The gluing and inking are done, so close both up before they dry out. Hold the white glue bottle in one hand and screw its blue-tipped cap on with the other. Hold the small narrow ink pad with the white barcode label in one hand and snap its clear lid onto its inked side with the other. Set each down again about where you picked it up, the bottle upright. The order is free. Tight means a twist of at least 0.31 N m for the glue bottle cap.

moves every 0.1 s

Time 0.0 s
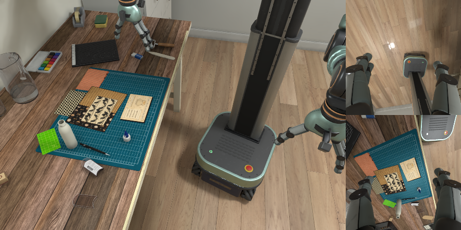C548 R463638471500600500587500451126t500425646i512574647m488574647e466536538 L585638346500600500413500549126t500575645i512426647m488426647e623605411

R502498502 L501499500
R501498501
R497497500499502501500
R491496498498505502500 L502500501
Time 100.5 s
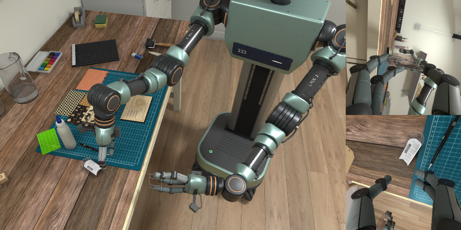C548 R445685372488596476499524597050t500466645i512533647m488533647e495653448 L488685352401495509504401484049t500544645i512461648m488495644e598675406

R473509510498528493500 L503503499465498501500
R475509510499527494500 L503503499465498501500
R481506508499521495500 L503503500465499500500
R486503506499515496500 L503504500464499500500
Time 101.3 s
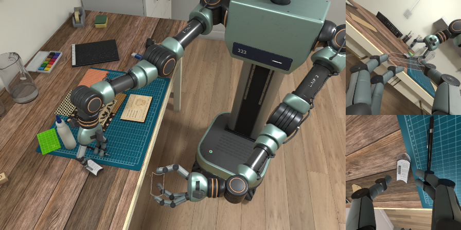C548 R432690376489597479544524586050t500466645i512533647m488533647e489643449 L490690350400502508505435576049t500544645i512461648m488495644e599675406

L503503500465501500500
L503503500465501500500
L503503500466501500500
L503503500468501500500
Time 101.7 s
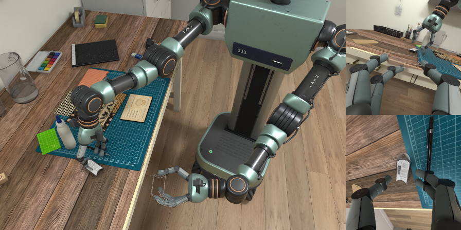C548 R432690376489597479544524587050t500466645i512533647m488533647e489644449 L491692350400506507506485599049t500544645i512461648m488495644e600676406

L503501500475501500500
L503501500482501500500
L502500500490501500500
hold
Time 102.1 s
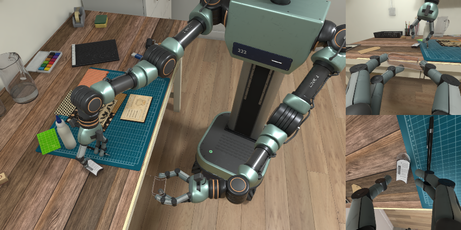C548 R432690376489597479544524587050t500466645i512533647m488533647e489644449 L491693349401508507507507599049t500544645i512461648m488495644e600676406

hold
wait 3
R502498502
hold
R502498502
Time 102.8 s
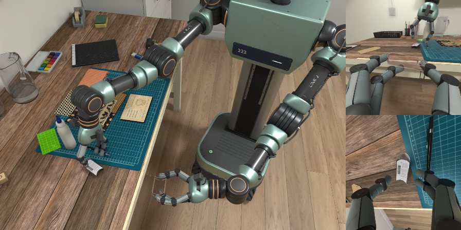C548 R432690376489597479544524587050t500466645i512533647m488533647e489644449 L491693349401508507507507599049t500544645i512461648m488495644e600676406

hold
hold
Rt500492500i500496500m500496500
hold
Rt500492500
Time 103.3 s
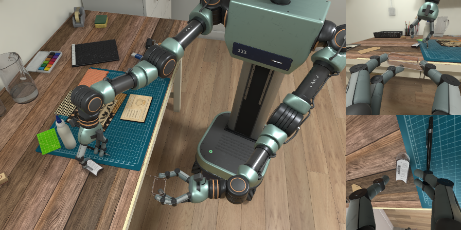C548 R432690376489597479544524587053t500459646i512530647m488530647e489644449 L491693349401508507507507599049t500544645i512461648m488495644e600676406

Rt500492500i500496501m500496501
Rt500492499i500496500m500496500
Rt500492499i500496500m500496500
Rt500492499i500495500m500495500
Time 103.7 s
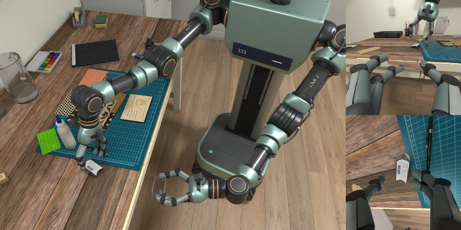C548 R432690376489597479544524587058t500450645i512526647m488526647e489644449 L491693349401508507507507599049t500544645i512461648m488495644e600676406

Rt500492499i500495500m500495500
Rt500492499
Rt500492499
Rt500493499
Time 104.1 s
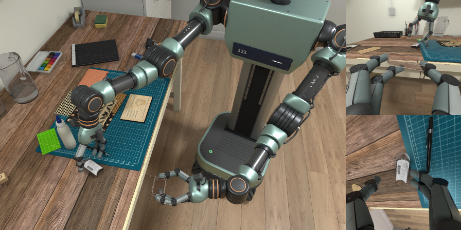C548 R432690376489597479544524587063t500441644i512521647m488521647e489644449 L491693349401508507507507599049t500544645i512461648m488495644e600676406

Rt500495499
R502499501t500489499
R503505503501500500500
R503511505501501499500t500491499
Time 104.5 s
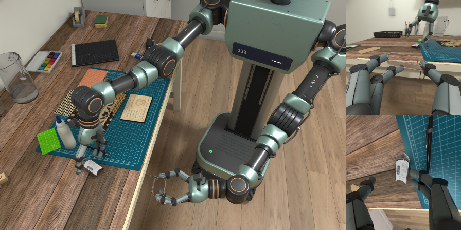C548 R432691376489597479544524587073t500431643i512521647m488521647e489644449 L491693349401508507507507599049t500544645i512461648m488495644e600676406

R504514506502502498500t500491499
R503512505t500491498
R503507504t500491498
Rt500491497
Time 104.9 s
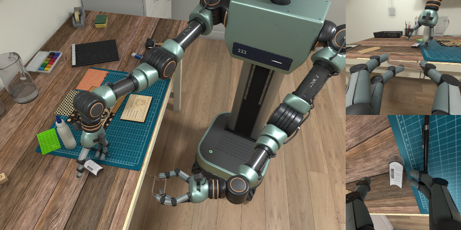C548 R433696378491598481546521586083t500421641i512521647m488521647e489647450 L491693349401508507507507599049t500544645i512461648m488495644e600676406

Rt500491497
R502498501t500491496
Rt500507503i500492500m500492500
Rt500522508i500479493m500479493
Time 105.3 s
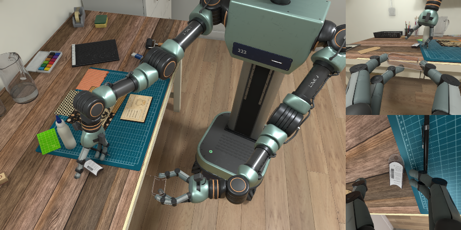C548 R433696378491598481546521586085t500416640i512518647m488518647e489647450 L491693349401508507507507599049t500544645i512461648m488495644e600676406

Ri500479493m500479493
Rt500521504i500484493m500484493
Rt500517501
hold
